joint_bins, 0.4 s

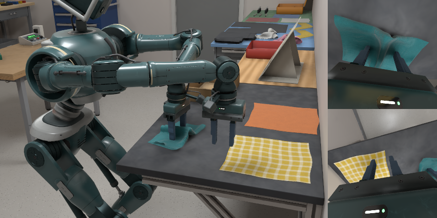R joints 102 26 -103 58 -77 89 -59, 598 -204 883, 0 0 -100, -100 -1 0, 38. L joints 94 12 -101 100 92 -79 77, 393 -18 793, 1 0 -100, -17 -99 0, 67. Torso joints 263. Base. Camera 800 -1125 1358, -35 86 -37, 93 37 -4

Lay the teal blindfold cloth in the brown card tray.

128 128 128 128 128 128 128 87 127 129 129 128 129 128 128 141 128 128 128 128
